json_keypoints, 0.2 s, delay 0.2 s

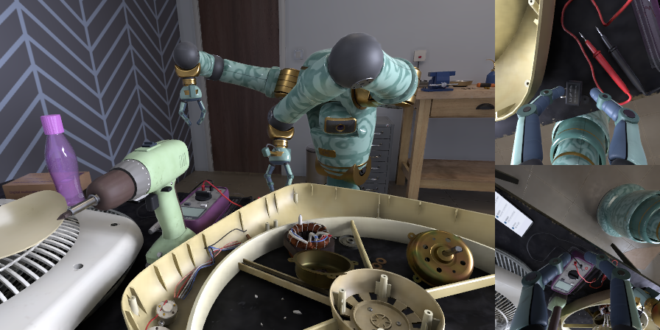R 399 -215 197, -1 0 -100, -94 33 1, 14, tips 0 -12 96, 0 12 97. L 330 39 52, 31 22 -92, 17 -97 -17, 26, tips 0 19 97, 0 -18 97. Camera 787 506 323, -59 -75 -31, -77 63 -5
{"right": {"points": [399.8, -215.5, 316.8, 415.0, -220.6, 196.7, 383.3, -209.4, 196.9], "thumb": [0.0, -12.5, 96.3], "index": [0.0, 12.0, 96.7]}, "left": {"points": [292.5, 12.6, 162.6, 333.6, 16.7, 47.6, 325.7, 61.3, 55.5], "thumb": [0.0, 18.6, 96.5], "index": [0.0, -18.3, 96.5]}}

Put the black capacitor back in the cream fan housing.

{"right": {"points": [399.8, -215.6, 316.8, 415.2, -220.7, 196.7, 383.2, -209.4, 196.9], "thumb": [0.0, -12.2, 96.3], "index": [0.0, 11.6, 96.7]}, "left": {"points": [292.5, 16.6, 146.0, 333.6, 20.5, 31.0, 325.7, 65.5, 39.0], "thumb": [0.0, 18.8, 96.6], "index": [0.0, -18.6, 96.6]}}
